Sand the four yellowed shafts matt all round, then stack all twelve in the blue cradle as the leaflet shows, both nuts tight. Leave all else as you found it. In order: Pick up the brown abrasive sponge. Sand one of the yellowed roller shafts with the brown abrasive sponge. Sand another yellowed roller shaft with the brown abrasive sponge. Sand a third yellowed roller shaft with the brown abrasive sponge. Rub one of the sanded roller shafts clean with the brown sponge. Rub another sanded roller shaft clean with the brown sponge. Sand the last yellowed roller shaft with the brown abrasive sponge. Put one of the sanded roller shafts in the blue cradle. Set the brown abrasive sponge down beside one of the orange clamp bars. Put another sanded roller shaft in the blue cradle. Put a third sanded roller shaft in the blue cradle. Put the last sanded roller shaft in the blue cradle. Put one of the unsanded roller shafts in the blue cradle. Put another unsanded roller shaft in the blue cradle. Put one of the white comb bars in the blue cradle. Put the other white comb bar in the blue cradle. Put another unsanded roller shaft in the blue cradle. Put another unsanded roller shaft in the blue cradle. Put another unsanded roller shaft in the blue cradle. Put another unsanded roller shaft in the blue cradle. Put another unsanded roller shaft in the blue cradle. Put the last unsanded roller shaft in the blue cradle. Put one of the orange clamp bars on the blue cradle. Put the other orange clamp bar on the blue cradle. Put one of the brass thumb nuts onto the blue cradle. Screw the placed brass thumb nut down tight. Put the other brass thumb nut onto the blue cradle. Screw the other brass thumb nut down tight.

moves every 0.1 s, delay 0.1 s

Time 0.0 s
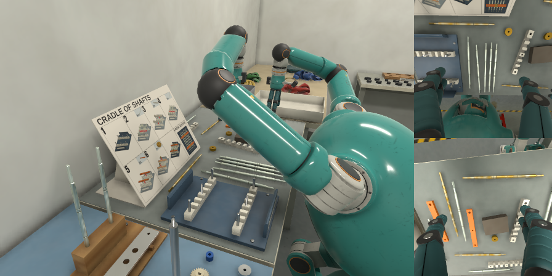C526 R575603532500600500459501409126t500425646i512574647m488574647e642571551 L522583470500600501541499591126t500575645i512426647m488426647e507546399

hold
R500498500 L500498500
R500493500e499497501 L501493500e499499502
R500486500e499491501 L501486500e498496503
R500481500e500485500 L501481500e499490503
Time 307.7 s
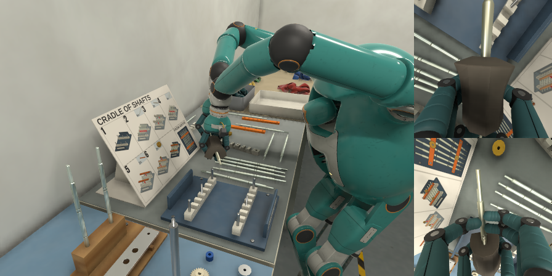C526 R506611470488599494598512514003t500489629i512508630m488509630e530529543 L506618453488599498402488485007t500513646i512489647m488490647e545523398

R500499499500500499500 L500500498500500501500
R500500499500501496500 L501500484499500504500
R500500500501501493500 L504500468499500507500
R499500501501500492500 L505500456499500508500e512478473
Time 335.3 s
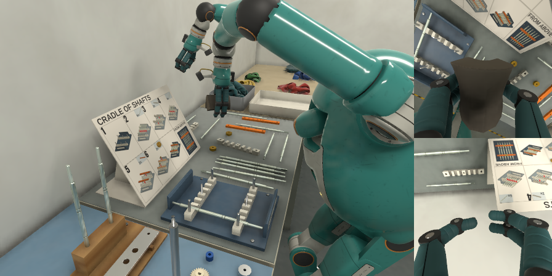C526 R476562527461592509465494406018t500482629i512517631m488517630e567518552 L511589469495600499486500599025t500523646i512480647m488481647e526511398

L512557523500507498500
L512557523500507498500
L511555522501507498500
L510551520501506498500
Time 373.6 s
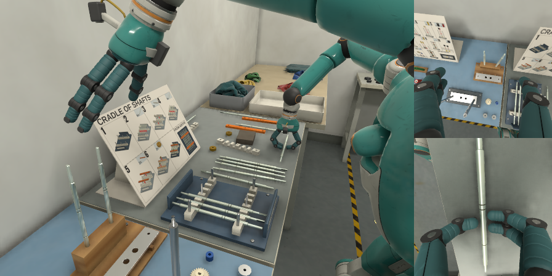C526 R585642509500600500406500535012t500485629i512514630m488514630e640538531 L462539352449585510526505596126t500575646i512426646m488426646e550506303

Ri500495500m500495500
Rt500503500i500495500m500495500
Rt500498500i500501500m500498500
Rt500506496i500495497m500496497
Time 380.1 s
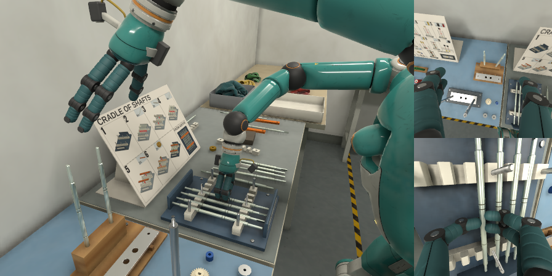C526 R516635412490595470464469412006t500488629i512511631m488511631e573557480 L462539352449585510526505596126t500575646i512426646m488426646e550506303

R500501500t500494500i500506500m500505500
Ri500506500m500505500
Rt500497501
Ri500501500
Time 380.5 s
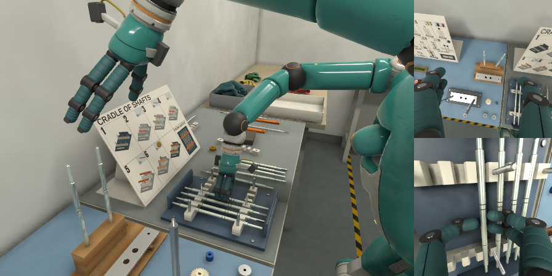C526 R516636412490595471464469412015t500483629i512516630m488515630e573557480 L462539352449585510526505596126t500575646i512426646m488426646e550506303

hold
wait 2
R500496501
R501490503i500501500
R501480505
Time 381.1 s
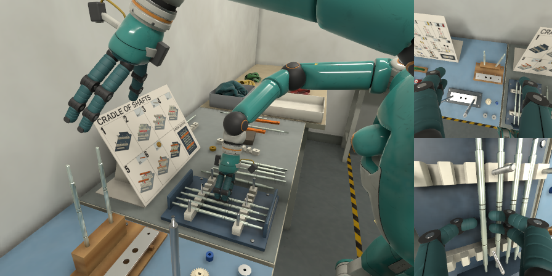C526 R517635412490595470464469412018t500482629i512517630m488517630e573557480 L462539352449585510526505596126t500575646i512426646m488426646e550506303

R502472506
R504468509
R506469515500500499500t500499500m500501500e507478516
R511480531e514483527
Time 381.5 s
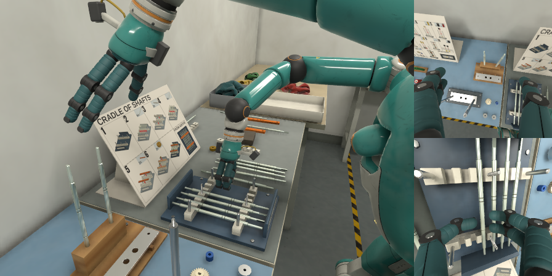C526 R518622416490595470465469412018t500482629i512518630m488517630e575548486 L462539352449585510526505596126t500575646i512426646m488426646e550506303

R518494548501500499500e522491538
R522502557502500499500e527496542
R522504558e530497540
R522504558502500499500e532497537
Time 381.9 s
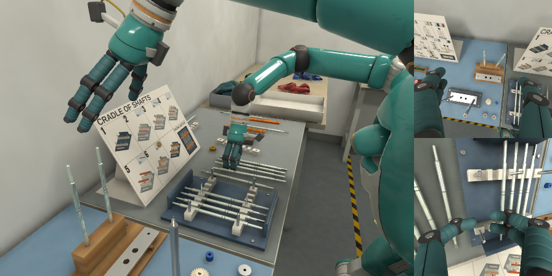C526 R525620437490596472464471411020t500481629i512518630m488518630e587545504 L462539352449585510527505596126t500575646i512426646m488426646e550506303

R522503558e534497534
R523505558502500499500e535498531
R522504558502500499500e535497527
R522504558e535498524
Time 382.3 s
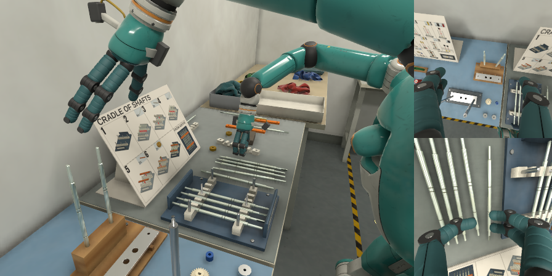C526 R534621462491596475464473411020t500481629i512518630m488518630e602543518 L462539352449585510526505596126t500575646i512426646m488426646e550506302

R522504558502501499500e535498521
R522503558502501499500e534498518
R522503558502500499500e532498515
R522504558502500499500e530499512
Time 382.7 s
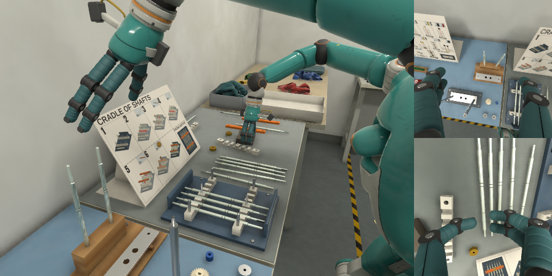C526 R542622484491597477463475410020t500481629i512518630m488518630e614543525 L462539352449585510526505596126t500575646i512426646m488426646e550506302

R522503558502500499500e529498510
R522503559502500499500e526498508
R523505558502500499500e521500506
R521503558502500499500
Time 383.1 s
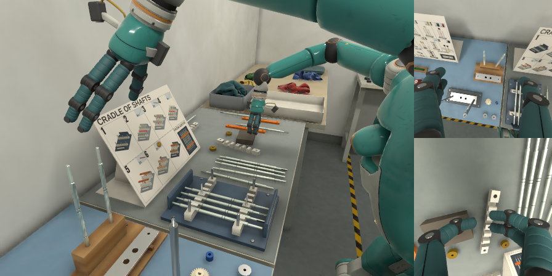C526 R552624510492597479463477410020t500481629i512518630m488518630e626542529 L462539352449585510526505596126t500575646i512426646m488426646e550506303

R521502558503500500500
R523505558
R522502557502501499500
R522503555502501499500
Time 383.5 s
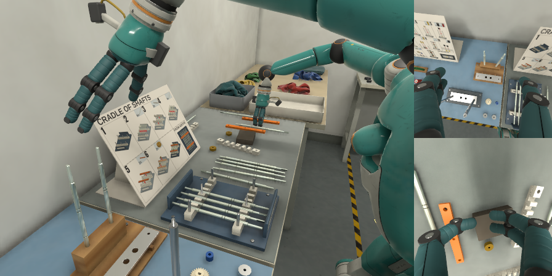C526 R560626535492598481463480409020t500481629i512518630m488518630e634543531 L462539352449585510526505596126t500575646i512426646m488426646e550505303

R519503551502500499500e499505500
R514502538502500499500
R508500523
R504499511
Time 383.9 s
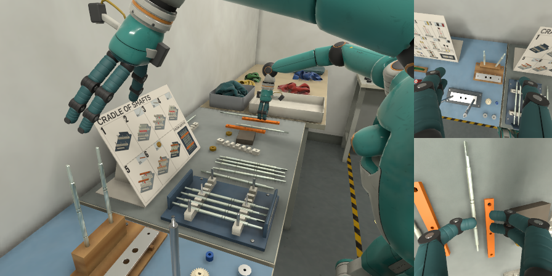C526 R568627558494598483462482409020t500481629i512518630m488518630e634546532 L462539352449585510526505596126t500575646i512426646m488426646e550506302

R502501503501500500500
hold
hold
hold
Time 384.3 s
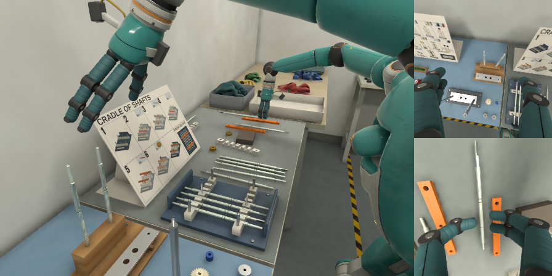C526 R569627559493599484462483409020t500481629i512518630m488518630e634546532 L462539352449585510526505596126t500575646i512426646m488426646e550506302

R499504500
R499509500
R498517500
R497523500
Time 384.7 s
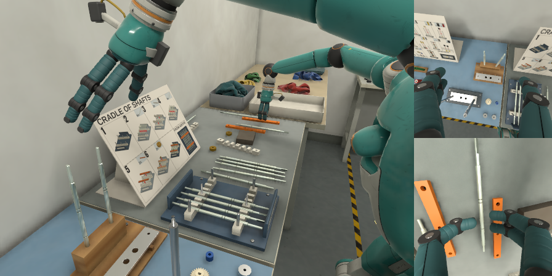C526 R569630560493599484462483409020t500481629i512518630m488518630e634547532 L462539352449585510526505596126t500575646i512426646m488426646e550506303

R498524500500499500500
R499520501
R500515502
R501510504
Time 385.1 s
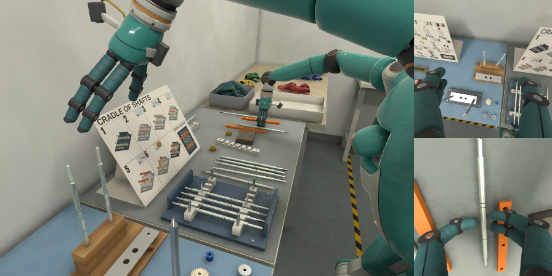C526 R568640560493598484463483409020t500481629i512518630m488518630e630554531 L462539352449585510526505596126t500575646i512426646m488426646e550506303

R503505507501500500500
R504502509503500499500
R503501508507500497500
R502502506510500496500e498491500
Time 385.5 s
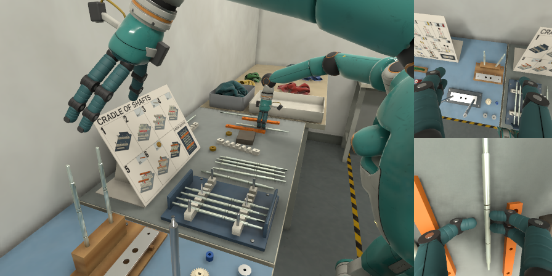C526 R569642563495599489462488408020t500481629i512518630m488518630e629555531 L462539352449585510526505596126t500575646i512426646m488426646e550506303

R501502504510500496500
R501501503508500497500
hold
hold
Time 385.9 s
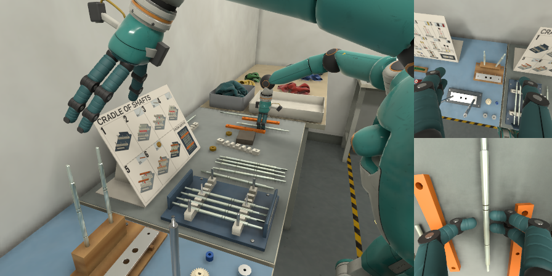C526 R570642565500600500462500407020t500481629i512518630m488518630e629552531 L462539352449585510526505596126t500575646i512426646m488426646e550506303

hold
Rt500505500i500495500m500495500
hold
Rt500505500
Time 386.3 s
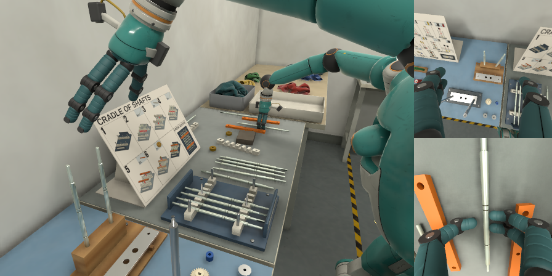C526 R570642565500600500462500407014t500484629i512515630m488515631e629552531 L462539352449585510526505596126t500575646i512426646m488426646e550506303

Rt500503500i500495500m500495500
Rt500503500i500495500m500495500
Rt500503500m500495500
Rt500499500i500501500m500495500
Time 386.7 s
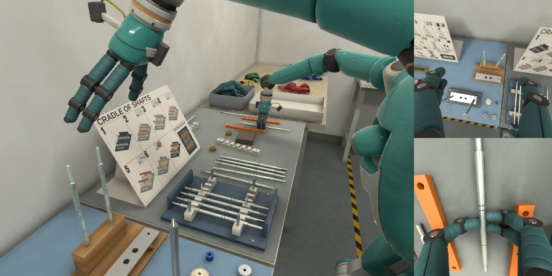C526 R570642565499600500462500407006t500487630i512511631m488511631e629552531 L462539352449585510526505596126t500575646i512426646m488426646e550506303

Rt500506496i500495497m500495497
Rt500513490i500490493m500490493
Rt500519486i500485491m500486490
Rt500516488
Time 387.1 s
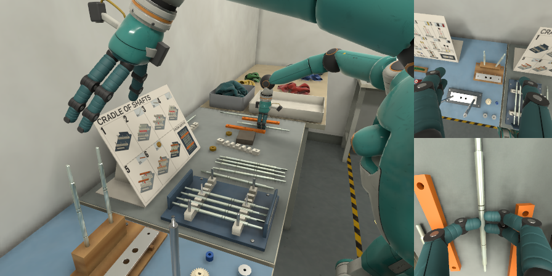C526 R570642565500600500462500407003t500489628i512509629m488509630e629552531 L462539352449585510526505596126t500575646i512426646m488426646e550506303

Rt500517488i500485492m500485491
Rt500517488
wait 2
R500498500
R500494500
R500484499
R499476496
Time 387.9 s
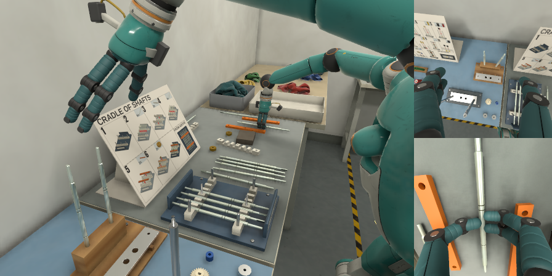C526 R570641565500600500462500407003t500489629i512509630m488509630e630550531 L462539352449585510526505596126t500575646i512426646m488426646e550506303

R494469483499500500500
R487465467498500500500
R483463457497500501500
R482463453497500501500e504479498
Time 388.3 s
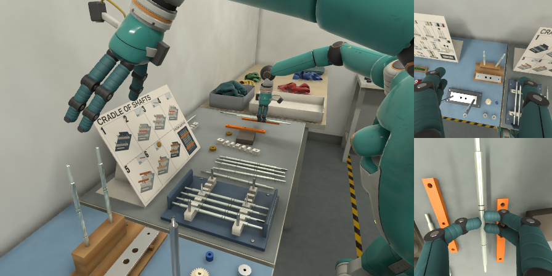C526 R567627555499600499462499407003t500489629i512509630m488509630e634542531 L462539352449585510526505596126t500575646i512426646m488426646e550506303

R481465451496500501500e500481497
R481467450496500501500e497486497
R480473448496500501500e493491497
R479478447496500502500e490490496
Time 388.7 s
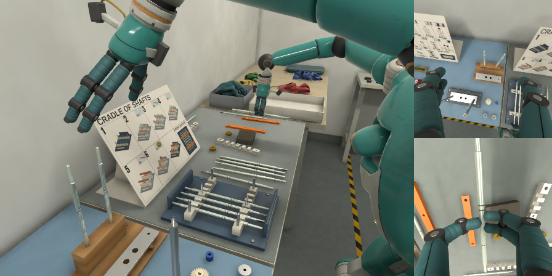C526 R559612534498600495463494407003t500489629i512509630m488509630e633535530 L462539352449585510526505596126t500575646i512426646m488426646e550505303

R479487445496500501500
R478491443496500501500
R477496441496500502500
R477499441496500502500
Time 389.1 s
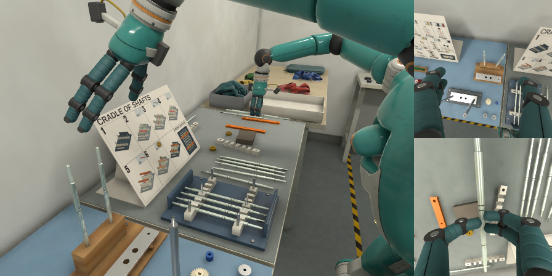C526 R550606509496599490463489408003t500489629i512509630m488509630e624534527 L462539352449585510526505596126t500575646i512426646m488426646e550506303

R478500441496500501500e470500489
R478500441496500501500e468498486
R477500441496499502500
R477500441496499502500
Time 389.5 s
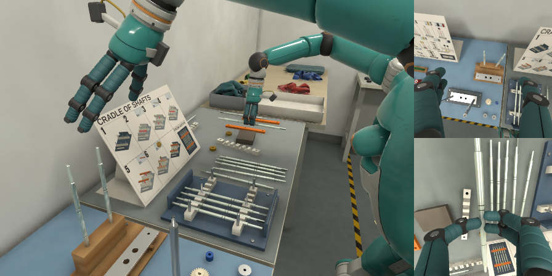C526 R541606483494599484463483409003t500489629i512509630m488509630e610535521 L462539352449585510526505596126t500575646i512426646m488426646e550506303

R478502441496500502500
R478503442497500502500e465503476
R478507442497500502500e465504473
R479511442496500502500e466508471
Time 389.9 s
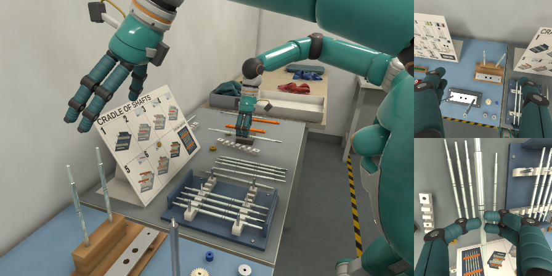C526 R532607458492598480464478409003t500489629i512509630m488509630e595537511 L462539352449585510526505596126t500575646i512426646m488426646e550506303

R479515444496500502500e468512469
R479517445497499502500e469514466
R480519447497499502500e471516464
R482519451497500502500e476516466
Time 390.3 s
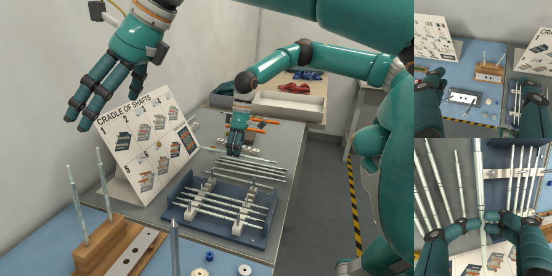C526 R523614433490596474465473410003t500489629i512509630m488509630e581543496 L462539352449585510526505596126t500575646i512426646m488426646e550506303

R486512463e484511473
R492508477499500501500e490508482
R496503490e496503493
R499502498e499501499
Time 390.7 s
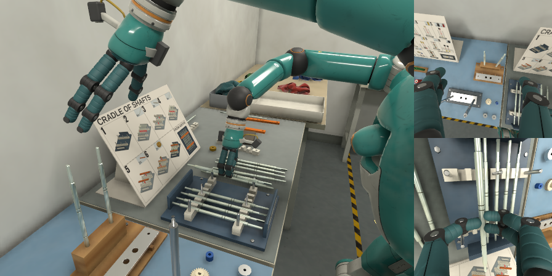C526 R518619418489595472465470411003t500489629i512509630m488509630e576547487 L462539352449585510526505596126t500575646i512426646m488426646e550506303

Re501500501
hold
hold
hold
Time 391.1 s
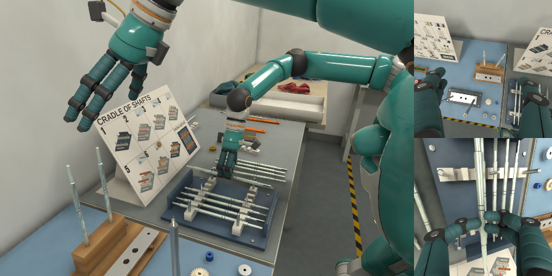C526 R518620418489595472465470411003t500489629i512509630m488509630e576547487 L462539352449585510526505596126t500575646i512426646m488426646e550506303

hold
hold
R502505499499500500500
R503511499498500499500
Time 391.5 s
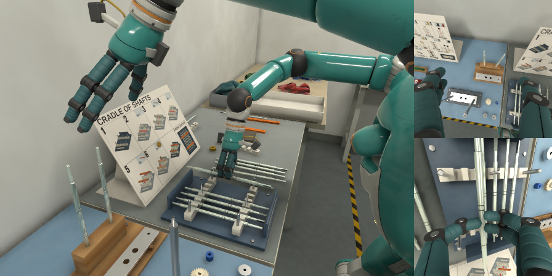C526 R518620418489595471465469412003t500489629i512509630m488509630e576547487 L462539352449585510526505596126t500575646i512426646m488426646e550506303

R504518500499500498500
R503521500499500498500
R502522499
R501519500t500517488i500485490m500485490
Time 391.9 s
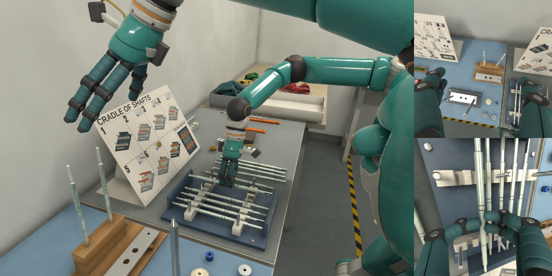C526 R519629418491595470464468412003t500489629i512509630m488509630e576554487 L462539352449585510526505596126t500575646i512426646m488426646e550506303

R500515500e499506498
R500511500e499503497
R500508500
R500505500
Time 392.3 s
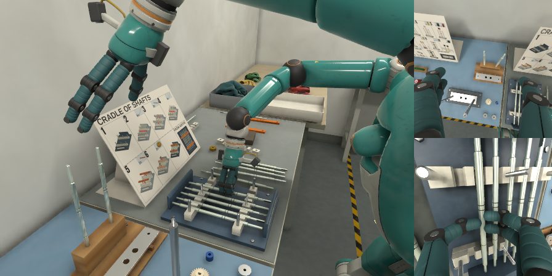C526 R519634418491595470464468412003t500489629i512509630m488509630e575556486 L462539352449585510526505596126t500575646i512426646m488426646e550506303

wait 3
R500500501t500513492i500488493m500488493
Rt500505498i500496498m500496498
Rt500499500i500501500m500501500
Rt500498500i500502500m500502500
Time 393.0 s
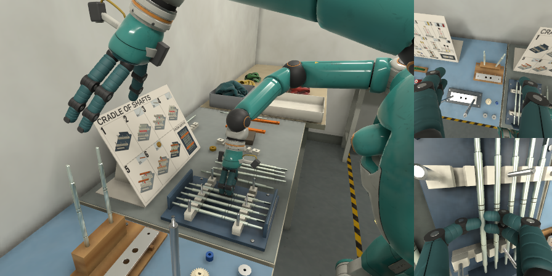C526 R519635418491595470464468412004t500488629i512509630m488509631e576556486 L462539352449585510526505596126t500575646i512426646m488426646e550505303

Rt500496500i500503500m500503500
Rt500496500i500504500m500504500
Rt500495500i500506500m500506500
Rt500497500
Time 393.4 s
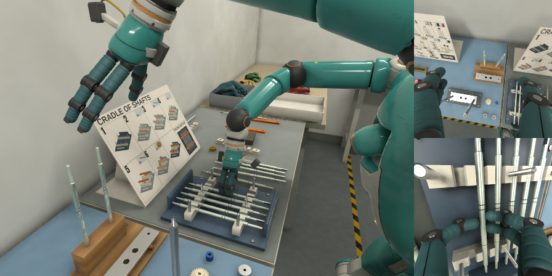C526 R519635418491595470464468412012t500484629i512513630m488514631e576556486 L462539352449585510526505596126t500575646i512426646m488426646e550506303

hold
Rm500501500
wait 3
R500495501t500499500m500501500
R501489503
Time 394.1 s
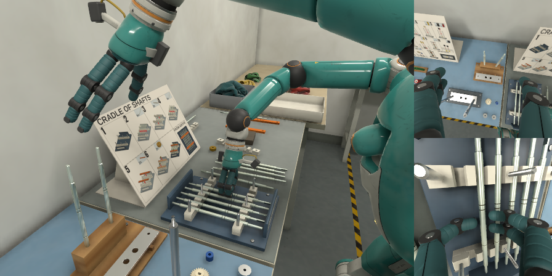C526 R519635418491595470464468412017t500482629i512517630m488517631e576556486 L462539352449585510526505596126t500575646i512426646m488426646e550506303

R501480504
R503473506t500496500i500504500m500504500
R504469512t500488500i500513500m500512500
R506472520500501501500t500484505i500521508m500520508e511480520
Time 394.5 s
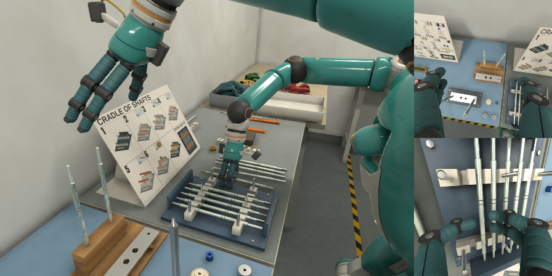C526 R520625420491595470464468412022t500480629i512518630m488519631e578550491 L462539352449585510526505596126t500575646i512426646m488426646e550505303

R511487535501502501500t500482512i500526516m500526516e518485528
R515500546501502501500t500481515e524493534
R513505540501502501500m500511508
R509504526
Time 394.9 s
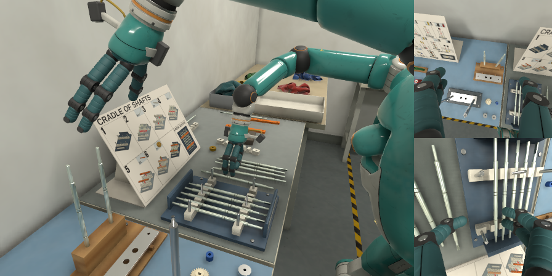C526 R525621436488595471462469413071t500458642i512545645m488546646e586546503 L462539352449585510527505596126t500575646i512426646m488426646e550506303

R504501512
hold
hold
Rt500499500
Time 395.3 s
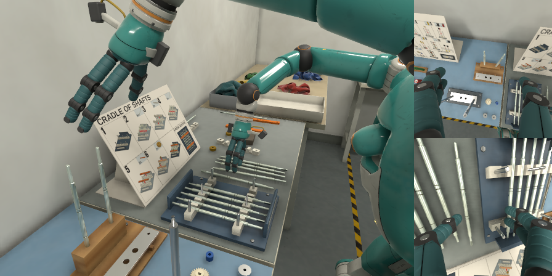C526 R526621441487595472462469413076t500453645i512546646m488547646e588546505 L462539352449585510526505596126t500575646i512426646m488426646e550506302

hold
hold
R500504500
R500509500
R499517500
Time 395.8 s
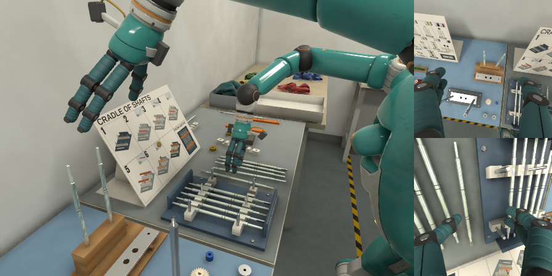C526 R526623441488595472462469413077t500453645i512546646m488547646e588547505 L462539352449585510526505596126t500575646i512426646m488426646e550506303

R499521500500499500500
R500520500
R500516500
R499512499
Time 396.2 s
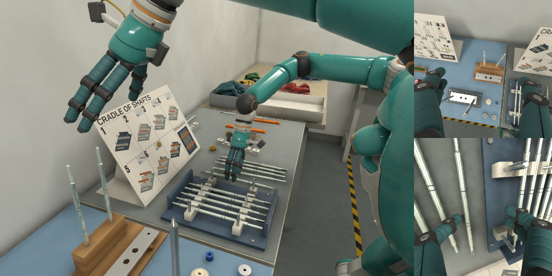C526 R526631441488595471463469413077t500453645i512546646m488547646e587552504 L462539352449585510526505596126t500575646i512426646m488426646e550506303

R498508496
R496504492
R495502488
R494500487e491498489
